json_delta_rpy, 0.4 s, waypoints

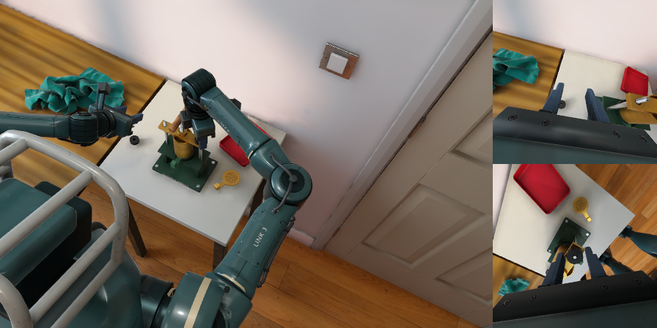R 519 -49 203, 0 0 -100, -80 -60 0, 38. L 545 164 170, 76 -10 -65, -13 -99 0, 41. Base. Camera -45 -272 1138, 49 8 -87, 30 -95 9

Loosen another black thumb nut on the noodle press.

{"right": {"position": {"x": -0.1, "y": -0.2, "z": -0.3}, "rotation": {"roll": 0.1, "pitch": 0.0, "yaw": -44.3}, "grip": 0.00}, "left": {"position": {"x": 0.0, "y": -0.1, "z": 0.0}}, "base": {"forward": 0.0, "left": -0.2, "turn_left": 0.0}}
